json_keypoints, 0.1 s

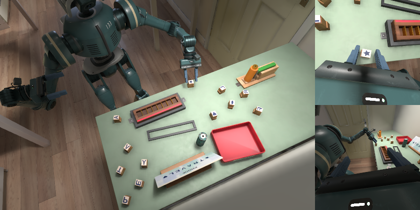R 282 -284 279, 24 96 -12, 97 -23 10, 110. L 531 288 61, 54 -32 -77, -52 -85 -1, 45. Base. Camera 938 -208 884, -42 26 -87, 61 79 -7
{"right": {"points": [253.1, -399.8, 293.5, 218.7, -269.4, 273.0, 344.7, -299.0, 285.6]}, "left": {"points": [465.5, 327.0, 154.0, 513.8, 260.4, 60.9, 547.6, 315.8, 61.3]}, "base": [0.0, 0.0, 0.000]}

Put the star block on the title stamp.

{"right": {"points": [253.0, -399.8, 293.5, 218.6, -269.3, 273.0, 344.5, -298.9, 285.6]}, "left": {"points": [465.2, 327.0, 138.2, 513.8, 260.3, 45.2, 547.5, 315.8, 45.8]}}
